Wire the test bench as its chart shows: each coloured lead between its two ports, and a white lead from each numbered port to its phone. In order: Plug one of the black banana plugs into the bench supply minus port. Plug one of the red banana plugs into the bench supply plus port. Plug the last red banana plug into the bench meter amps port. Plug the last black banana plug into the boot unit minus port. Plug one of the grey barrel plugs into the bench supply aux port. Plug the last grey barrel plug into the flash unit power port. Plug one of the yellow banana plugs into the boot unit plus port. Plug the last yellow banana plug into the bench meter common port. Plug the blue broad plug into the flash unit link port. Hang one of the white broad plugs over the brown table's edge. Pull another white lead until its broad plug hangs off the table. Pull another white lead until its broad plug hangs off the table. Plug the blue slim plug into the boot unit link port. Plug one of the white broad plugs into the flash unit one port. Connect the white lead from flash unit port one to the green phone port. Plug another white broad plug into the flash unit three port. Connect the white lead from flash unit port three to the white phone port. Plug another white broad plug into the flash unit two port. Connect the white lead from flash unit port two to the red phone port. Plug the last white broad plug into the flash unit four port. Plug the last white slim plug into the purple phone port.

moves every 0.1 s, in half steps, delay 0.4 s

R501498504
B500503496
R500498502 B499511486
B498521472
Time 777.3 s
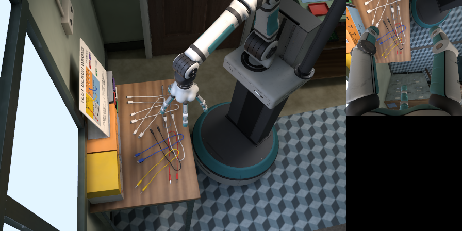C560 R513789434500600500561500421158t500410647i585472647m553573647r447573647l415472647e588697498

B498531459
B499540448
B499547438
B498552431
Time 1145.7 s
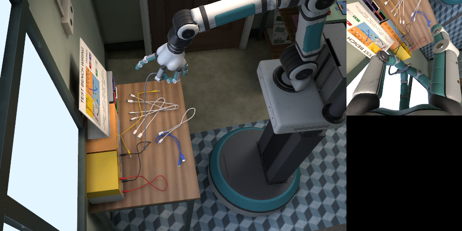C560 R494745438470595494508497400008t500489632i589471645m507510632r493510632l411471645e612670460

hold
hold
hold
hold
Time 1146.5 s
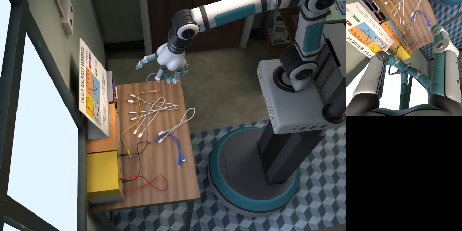C560 R494745438470595494508497400008t500489632i589471645m507510632r493510632l411471645e612670460

hold
hold
hold
hold
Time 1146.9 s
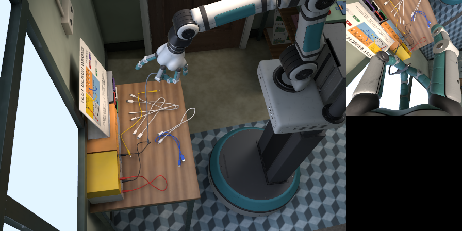C560 R494745438470595494508497400008t500489632i589471645m507510632r493510632l411471645e612670460

hold
hold
hold
hold
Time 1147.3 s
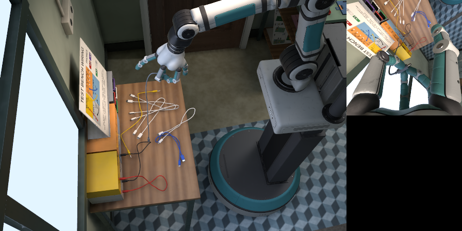C560 R494745438470595494508497400008t500489632i589471645m507510632r493510632l411471645e612670460

hold
hold
hold
hold
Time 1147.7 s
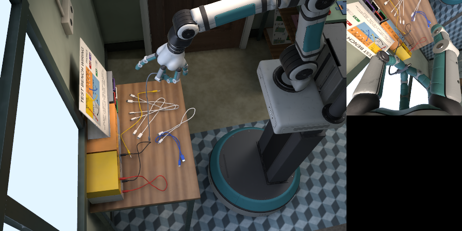C560 R494745438470595494508497400008t500489632i589471645m507510632r493510632l411471645e612670460

hold
hold
hold
hold
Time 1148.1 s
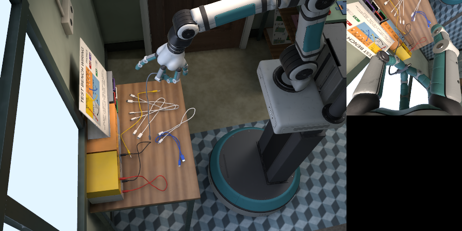C560 R494745438470595494508497400008t500489632i589471645m507510632r493510632l411471645e612670460

hold
hold
hold
hold
